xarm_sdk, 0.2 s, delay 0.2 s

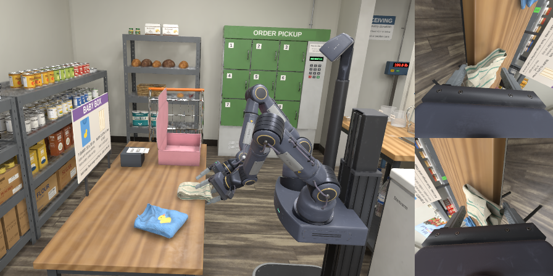R 515 -30 20, 78 28 -56, -57 -2 -82, 86. L 511 58 21, 80 -21 -56, 57 3 82, 80. Base. Camera 467 1288 666, 3 -95 -30, -100 -4 4
right.set_servo_cartesian([514.8, -30.2, 19.9, -124.2, 8.0, -76.0])
right.set_gripper_position(665)
left.set_servo_cartesian([511.4, 58.2, 21.3, 124.2, 8.0, 80.9])
left.set_gripper_position(618)
base.move(0.0, 0.0, 0.0)

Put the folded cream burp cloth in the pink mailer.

right.set_servo_cartesian([512.9, -30.1, 34.0, -124.1, 8.0, -76.0])
right.set_gripper_position(426)
left.set_servo_cartesian([509.7, 58.0, 34.5, 124.1, 8.0, 80.9])
left.set_gripper_position(425)
base.move(0.1, 0.0, 0.0)
